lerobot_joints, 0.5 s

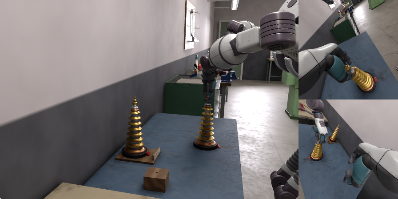R joints 149 74 -103 138 92 -64 35, 506 -194 470, 2 2 -100, 83 55 3, 13, tips 24 35 133, 26 81 136, 9 54 93. L joints 142 61 -129 126 112 -36 -26, 542 147 282, 0 -2 -100, -24 97 -2, 31, tips 21 -32 153, 34 -83 155, 9 -83 154. Torso joints 483. Base. Camera 464 1707 603, 26 -94 -21, -96 -26 1
{"right_j1.pos": 148.8, "right_j2.pos": 73.7, "right_j3.pos": -103.3, "right_j4.pos": 138.1, "right_j5.pos": 91.7, "right_j6.pos": -63.9, "right_j7.pos": 34.9, "right_grip.pos": 11, "right_thumb_x.pos": 23.8, "right_thumb_y.pos": 34.9, "right_thumb_z.pos": 133.1, "right_index_x.pos": 25.9, "right_index_y.pos": 81.2, "right_index_z.pos": 135.6, "right_middle_x.pos": 8.6, "right_middle_y.pos": 54.4, "right_middle_z.pos": 92.8, "left_j1.pos": 141.9, "left_j2.pos": 60.8, "left_j3.pos": -128.6, "left_j4.pos": 126.3, "left_j5.pos": 111.5, "left_j6.pos": -36.2, "left_j7.pos": -26.4, "left_grip.pos": 26, "left_thumb_x.pos": 21.4, "left_thumb_y.pos": -32.2, "left_thumb_z.pos": 153.5, "left_index_x.pos": 34.0, "left_index_y.pos": -83.0, "left_index_z.pos": 154.7, "left_middle_x.pos": 9.1, "left_middle_y.pos": -83.3, "left_middle_z.pos": 154.2, "t1.pos": 483.0, "forward.pos": 0.0, "left.pos": 0.0, "turn_left.pos": 0.0}

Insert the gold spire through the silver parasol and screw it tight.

{"right_j1.pos": 148.6, "right_j2.pos": 73.6, "right_j3.pos": -103.5, "right_j4.pos": 138.1, "right_j5.pos": 91.5, "right_j6.pos": -63.8, "right_j7.pos": 35.0, "right_grip.pos": 11, "right_thumb_x.pos": 23.8, "right_thumb_y.pos": 34.8, "right_thumb_z.pos": 133.1, "right_index_x.pos": 25.9, "right_index_y.pos": 81.2, "right_index_z.pos": 135.5, "right_middle_x.pos": 8.6, "right_middle_y.pos": 54.4, "right_middle_z.pos": 93.0, "left_j1.pos": 140.1, "left_j2.pos": 63.8, "left_j3.pos": -125.8, "left_j4.pos": 135.3, "left_j5.pos": 70.6, "left_j6.pos": -39.4, "left_j7.pos": 32.9, "left_grip.pos": 26, "left_thumb_x.pos": 21.5, "left_thumb_y.pos": -32.5, "left_thumb_z.pos": 153.1, "left_index_x.pos": 34.1, "left_index_y.pos": -83.5, "left_index_z.pos": 154.4, "left_middle_x.pos": 9.1, "left_middle_y.pos": -83.2, "left_middle_z.pos": 154.2, "t1.pos": 484.3, "forward.pos": 0.0, "left.pos": -0.1, "turn_left.pos": 0.0}
